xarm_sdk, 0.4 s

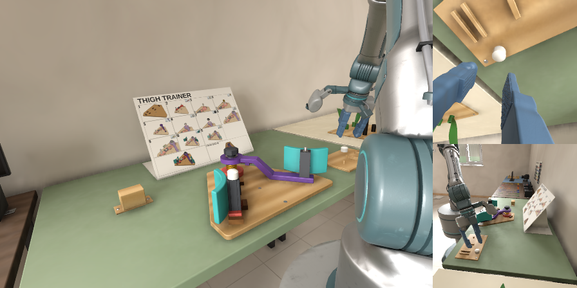R 549 -397 80, 39 -10 -91, 46 88 10, 40. Base. Camera -110 261 321, 92 -24 -29, -27 -96 -7
arm.set_servo_cartesian([548.6, -397.3, 80.5, 173.7, 23.1, 150.0])
arm.set_gripper_position(380)
base.move(0.0, 0.0, 0.0)

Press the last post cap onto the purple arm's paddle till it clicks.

arm.set_servo_cartesian([548.6, -399.1, 61.3, 174.5, 23.4, 150.3])
base.move(0.0, 0.2, 0.0)
